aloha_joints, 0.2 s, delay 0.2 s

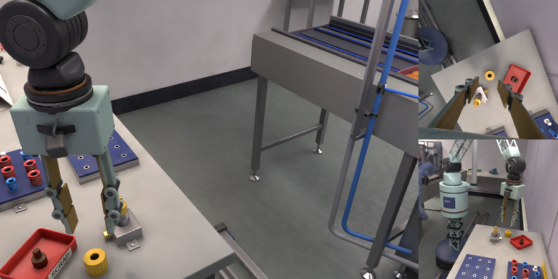R joints -49 44 99 -1 38 -98, 558 603 124, 0 -1 -100, 54 84 -1, 60. Torso joints 223. Camera 37 687 601, 71 -45 -54, -54 -84 1
[-0.854, 0.765, 1.724, -0.010, 0.659, -1.709, 0.34, 0.223]

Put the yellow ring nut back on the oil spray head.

[-0.863, 0.814, 1.734, 0.007, 0.592, -1.943, 0.34, 0.223]
